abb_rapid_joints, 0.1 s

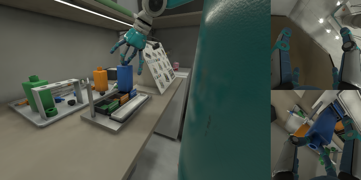R joints 51 118 -57 130 -92 45 126, 393 -457 168, 52 2 -86, -4 100 0, 17, tips 0 -18 122, 76 0 121, 0 12 123, -76 0 121. L joints 85 96 -58 114 -66 103 -48, 358 397 277, 0 0 -100, 0 -100 0, 126, tips 0 73 123, 73 0 123, 0 -73 123, -73 0 123. Torso joints 474. Base. Head -60 20. Camera 123 -80 218, 47 -81 -35, -86 -51 0
T_ROB_R: MoveAbsJ [51.1,117.7,-57.2,130.2,-92.3,45.1,125.9], vmax, fine, tool0;
T_ROB_R: g_MoveTo 16.9;
T_ROB_R: Set_thumb [0.0,-18.5,122.4];
T_ROB_R: Set_index [75.6,0.0,121.4];
T_ROB_R: Set_middle [0.0,11.8,122.7];
T_ROB_R: Set_ring [-76.1,0.0,121.4];
T_ROB_L: MoveAbsJ [84.9,95.7,-58.1,113.7,-66.1,103.2,-48.2], vmax, fine, tool0;
T_ROB_L: g_MoveTo 126.1;
T_ROB_L: Set_thumb [0.0,72.7,123.1];
T_ROB_L: Set_index [72.8,0.0,123.1];
T_ROB_L: Set_middle [0.0,-72.8,123.1];
T_ROB_L: Set_ring [-72.8,0.0,123.1];
Set_torso [474.1];
Set_base [0.0,0.0,0.0];
Set_head [-59.5,20.5];

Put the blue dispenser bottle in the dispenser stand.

T_ROB_R: g_MoveTo 2.0;
T_ROB_R: Set_thumb [0.0,-1.7,113.5];
T_ROB_R: Set_index [75.2,0.0,121.5];
T_ROB_R: Set_middle [0.0,-12.2,106.7];
